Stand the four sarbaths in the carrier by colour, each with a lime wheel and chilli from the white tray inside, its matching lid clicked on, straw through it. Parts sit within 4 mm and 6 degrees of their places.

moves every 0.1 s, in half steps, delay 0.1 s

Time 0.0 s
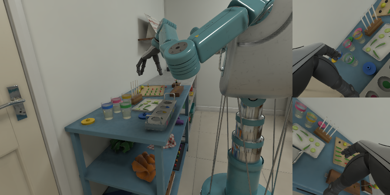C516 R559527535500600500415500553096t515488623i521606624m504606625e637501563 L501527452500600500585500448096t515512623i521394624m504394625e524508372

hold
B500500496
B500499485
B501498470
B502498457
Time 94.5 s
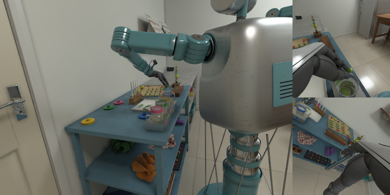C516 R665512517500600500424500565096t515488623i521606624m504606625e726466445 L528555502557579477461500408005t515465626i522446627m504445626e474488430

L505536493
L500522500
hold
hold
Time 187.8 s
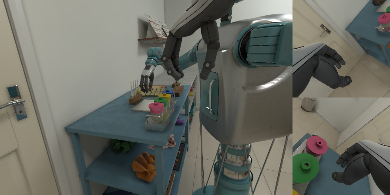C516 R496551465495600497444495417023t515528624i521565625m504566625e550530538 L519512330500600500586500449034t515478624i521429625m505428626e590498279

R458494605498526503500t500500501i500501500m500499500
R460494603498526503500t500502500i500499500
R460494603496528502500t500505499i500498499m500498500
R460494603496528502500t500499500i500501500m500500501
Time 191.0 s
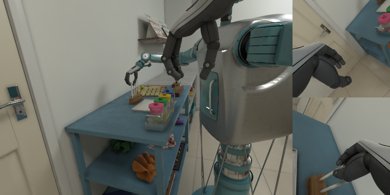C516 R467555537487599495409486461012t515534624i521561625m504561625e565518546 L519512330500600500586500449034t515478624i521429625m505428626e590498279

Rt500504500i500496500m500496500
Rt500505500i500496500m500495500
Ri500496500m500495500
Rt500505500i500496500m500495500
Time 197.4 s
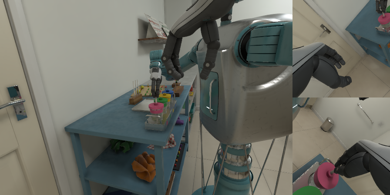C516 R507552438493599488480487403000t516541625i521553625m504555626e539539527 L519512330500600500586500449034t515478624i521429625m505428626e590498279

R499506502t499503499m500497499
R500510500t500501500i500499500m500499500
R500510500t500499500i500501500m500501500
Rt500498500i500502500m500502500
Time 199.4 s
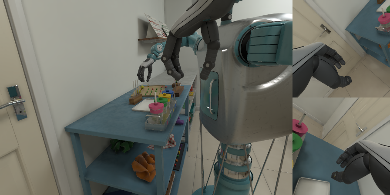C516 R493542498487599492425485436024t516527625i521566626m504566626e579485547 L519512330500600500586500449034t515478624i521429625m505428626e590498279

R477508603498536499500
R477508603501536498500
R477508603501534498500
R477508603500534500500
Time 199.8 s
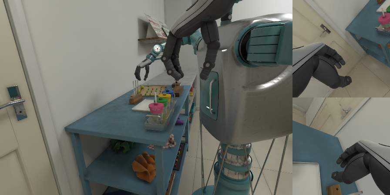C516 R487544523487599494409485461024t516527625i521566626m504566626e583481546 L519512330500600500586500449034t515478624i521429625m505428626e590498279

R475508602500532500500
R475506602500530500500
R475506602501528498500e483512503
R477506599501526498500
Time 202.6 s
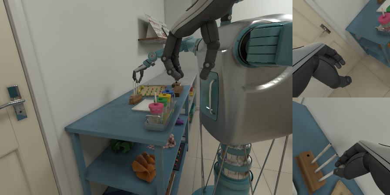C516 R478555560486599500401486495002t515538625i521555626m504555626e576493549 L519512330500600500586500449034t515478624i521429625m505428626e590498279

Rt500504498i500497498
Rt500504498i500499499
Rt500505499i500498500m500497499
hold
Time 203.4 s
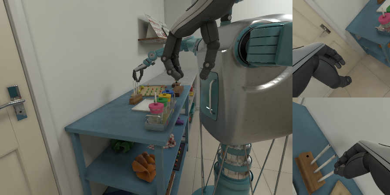C516 R478553560486599500401486495000t515540625i521552626m504554626e576492548 L519512330500600500586500449034t515478624i521429625m505428626e590498279

R514424483500488500500
R535430461500478500500
R553446437501468498500
R563458427500464500500
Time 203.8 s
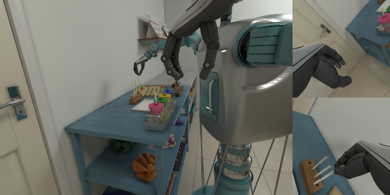C516 R483539554486599499403486483000t515540625i521552626m504554626e581485547 L519512330500600500586500449034t515478624i521429625m505428626e590498279

R564466425498462499500
R563472427498460499500
R560474427498460499500
R559474429498462499500
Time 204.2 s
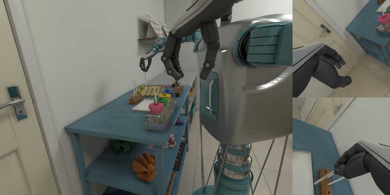C516 R497531538487599495411486456000t515540625i521552626m504554626e592479544 L519512330500600500586500449034t515478624i521429625m505428626e590498279

R559476429500462497500e532492488
R559476429500460497500e530492489
R560476427498460499500
R561476426498460499500
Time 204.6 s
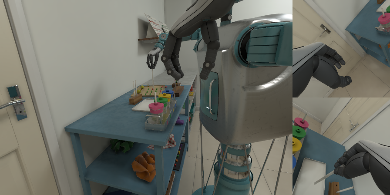C516 R509526522489599492427487433000t515540625i521552626m504554626e600478542 L519512330500600500586500449034t515478624i521429625m505428626e590498279

R564478423498462499500
R564482423498464499500
R559488429498468499500
R546500444500476497500
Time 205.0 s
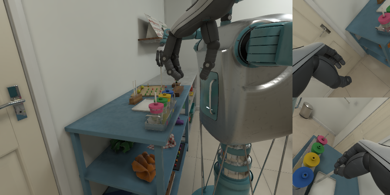C516 R523521506492599489447486416000t515540625i521552626m504554626e607478539 L519512330500600500586500449034t515478624i521429625m505428626e590498279

R531510463500486497500
R515510481498494499500
Re502494497
hold
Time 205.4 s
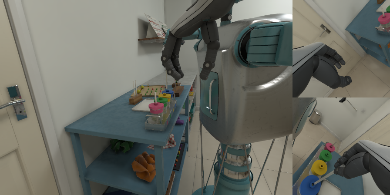C516 R529523499494599488455486412000t515540625i521552626m504554626e610479538 L519512330500600500586500449034t515478624i521429625m505428626e590498279

hold
hold
hold
R503506502
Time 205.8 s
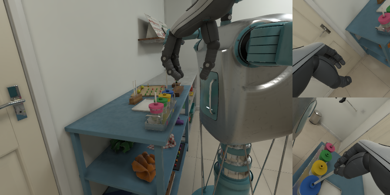C516 R529523499494599488455486412000t515540625i521552626m504554626e610478538 L519512330500600500586500449034t515478624i521429625m505428626e590498279

R505514503
R503518502
R502518501
R500512500
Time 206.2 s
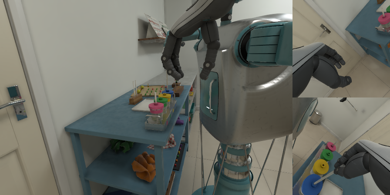C516 R530526500494599488455486412000t515540625i521552626m504554626e611478538 L519512330500600500586500449034t515478624i521429625m505428626e590498279

hold
hold
hold
R503524509493498503500
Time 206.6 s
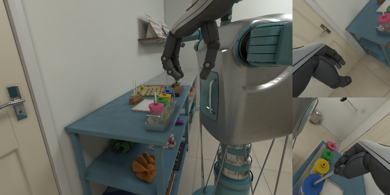C516 R530526500494599488455486412000t515540625i521552626m504554626e611479538 L519512330500600500586500449034t515478624i521429625m505428626e590498279

R507550517487498505500
R507566517484500509500
R505570513485502507500
R502572504491500503500
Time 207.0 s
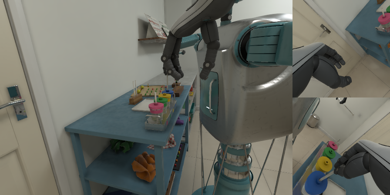C516 R531539503489597477456475414000t515540625i521552626m504554626e612484538 L519512330500600500586500449034t515478624i521429625m505428626e590498279

R498568496
R497554493
R499538494503500500500
R497514493511500498500
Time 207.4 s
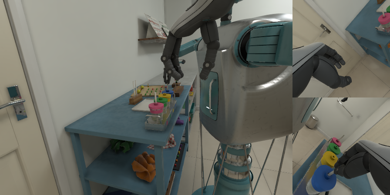C516 R530550502489596475457473414000t515540625i521552626m504554626e610486540 L519512330500600500586500449034t515478624i521429625m505428626e590498279

R495496489519502494500
R495490487521502490500
R496492488520500492500
R498504496507500497500
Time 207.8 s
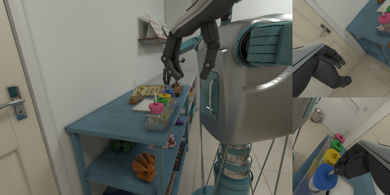C516 R530550500494599488455487412000t515540625i521552626m504554626e607483541 L519512330500600500586500449034t515478624i521429625m505428626e590498279

R502516504495500504500
R501514506493500503500
hold
hold
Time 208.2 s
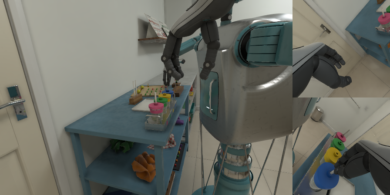C516 R530552500493599487455486412000t515540625i521552626m504554626e606483541 L519512330500600500586500449034t515478624i521429625m505428626e590498279

hold
hold
hold
R500504500t499503499
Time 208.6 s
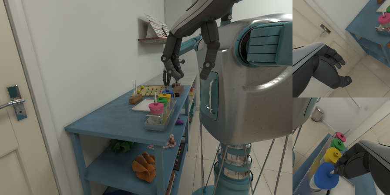C516 R530552500493599487455486412000t515540625i521552626m504554626e606483541 L519512330500600500586500449034t515478624i521429625m505428626e590498279

R500508500t500501500i500499500m500499500
R500510500t500499500i500501500m500501500
hold
R500484500t500498500i500503500m500502500
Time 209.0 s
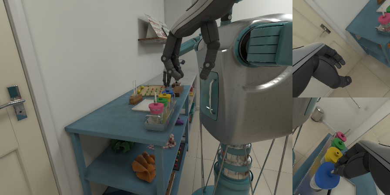C516 R530554500493599487455486412000t515539625i522552626m504555626e606484541 L519512330500600500586500449034t515478624i521429625m505428626e590498279

R499460502t500498500i500503500m500503500
R488440511500506500500t500495500i500506500m500505500e511486491
R472436522500512500500t500491500i500511500m500509500e501488496
R448458539500518500500t500490500i500512500m500509499e480498508
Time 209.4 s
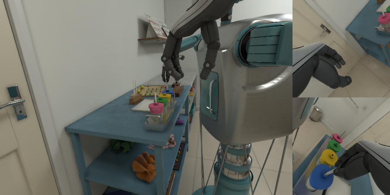C516 R528544502493599488453486413007t515536625i521556625m504559626e607482540 L519512330500600500586500449034t515478624i521429625m505428626e590498279

R429484553499522502500m500506499e459508517
R419500560497526500500i500504500
R419504560500528500500
R419508560502530501500
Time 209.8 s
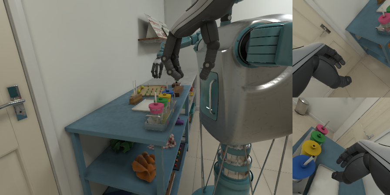C516 R513541513491599488439485423024t515527625i522566625m504566625e600483543 L519512330500600500586500449034t515478624i521429625m505428626e590498279

R419510560502532501500
R419510560500532500500
R419510560500530500500
R419512560502530501500
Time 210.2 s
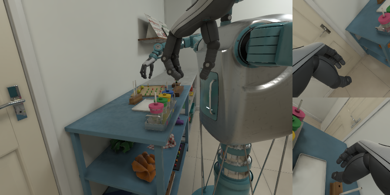C516 R495543526489599490423485438025t515527625i522566625m504566625e589488547 L519512330500600500586500449034t515478624i521429625m505428626e590498279

R420512559502528501500
R423510558502526501500
R428510555502522501500
R443508543503518500500
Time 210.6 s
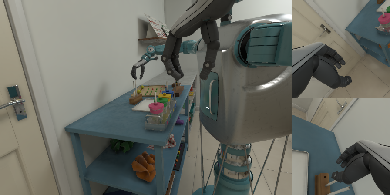C516 R478545539488599492412485455025t515527625i522566625m504566625e577498549 L519512330500600500586500449034t515478624i521429625m505428626e590498279

R459506530503512500500
R479502517502506501500
hold
hold
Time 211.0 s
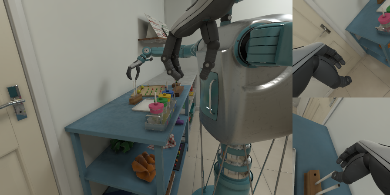C516 R471546544487599494409486461025t515527625i522566625m504566625e568505548 L519512330500600500586500449034t515478624i521429625m505428626e590498279

hold
R500518500t500501500i500499500m500499500
R499532502
R497536500
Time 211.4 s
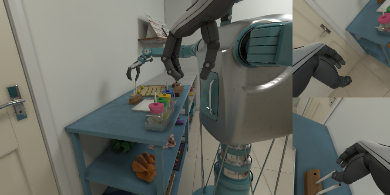C516 R471548544487599494409486461024t515527625i522566625m504566625e568505548 L519512330500600500586500449034t515478624i521429625m505428626e590498279

R498532499
R500526500
R502520501503500500500
hold
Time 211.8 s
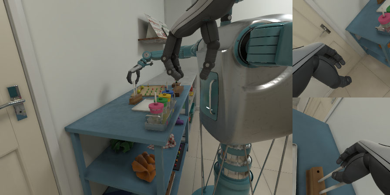C516 R471555544487599494409486461023t515528625i521566625m504566625e568506548 L519512330500600500586500449034t515478624i521429625m505428626e590498279

R500502500500500500500
R500500500
hold
Rt500504500i500497500m500498500
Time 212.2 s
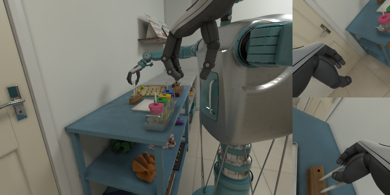C516 R471556545487599495409486461023t515528625i521566625m504566625e568507548 L519512330500600500586500449034t515478624i521429625m505428626e590498279

Rt500506500i500495500m500495500
Rt500506500i500495500
Rt500506500i500495500m500495500
Rt500506500i500495500m500495500
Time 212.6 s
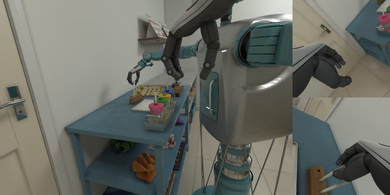C516 R471556544487599495409486461012t515534625i521560626m504561625e568507548 L519512330500600500586500449034t515478624i521429625m505428626e590498279

Rt500506500i500495500m500495500
Rt500506500i500494500m500495500
Rt500506500i500494500m500495500
Rt500503499i500496500m500499500
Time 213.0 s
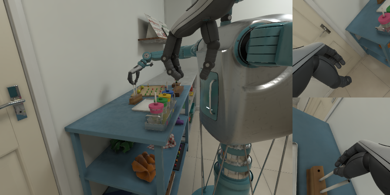C516 R471556544487599495409486461000t516540625i522554626m504556626e568507548 L519512330500600500586500449034t515478624i521429625m505428626e590498279

Rt500505498i499498499m500499499
hold
Rt499506499i499498499m500496499
R500498500t499505499i500498499m500496499
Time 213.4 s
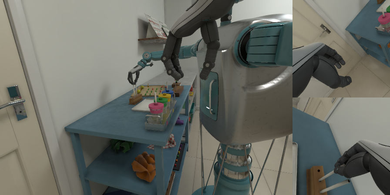C516 R471556545487599495409486461000t516542624i521553625m504556626e568507548 L519512330500600500586500449034t515478624i521429625m505428626e590498279

R500482500
R501462498
R503440492500494500500
R509426480500488500500
